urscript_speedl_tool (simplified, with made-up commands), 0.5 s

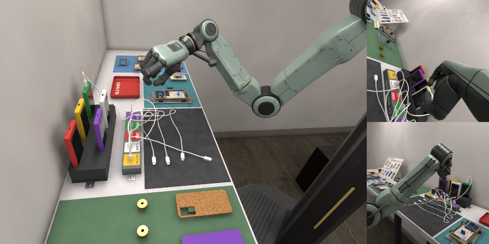R -78 339 620, -54 83 -15, -50 -45 -74, 7, tips 22 38 128, 24 76 130, 8 53 90, -13 49 79. Base. Camera 532, 5 61 79, 100 -9 0

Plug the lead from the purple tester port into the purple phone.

speedl(in_tool([0.186, -0.032, 0.007, 0.51, 0.54, 1.04]), a=5)
rq_move(238)
set_thumb([0.000, 0.000, 0.000])
set_index([0.000, 0.000, 0.000])
set_middle([0.000, 0.000, 0.000])
set_ring([0.000, 0.000, 0.000])
set_base([0.000, 0.000, 0.000])
